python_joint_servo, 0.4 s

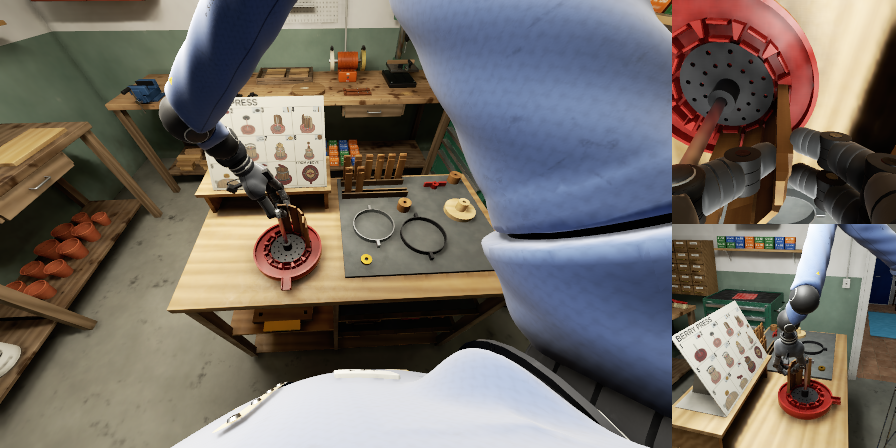R joints 127 -9 -132 104 -60 30 -164, 654 65 1017, 1 -37 -93, 100 -9 4, 7, tips 0 -15 176, 15 14 178, -15 14 178. Torso joints 727. Base. Head -10 50. Camera 132 -15 1539, 63 -12 -77, -18 -98 0
arm.servo_j([2.209, -0.165, -2.302, 1.818, -1.040, 0.530, -2.858])
arm.gripper.move(0.007)
arm.move_thumb(0.000, -0.015, 0.176)
arm.move_index(0.015, 0.014, 0.178)
arm.move_middle(-0.015, 0.014, 0.178)
torso.move(0.727)
base.move(0.000, 0.000, 0.000)
head.move(-0.182, 0.870)

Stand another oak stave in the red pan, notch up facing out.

arm.move_thumb(0.000, -0.017, 0.176)
arm.move_index(0.015, 0.015, 0.178)
arm.move_middle(-0.015, 0.015, 0.178)
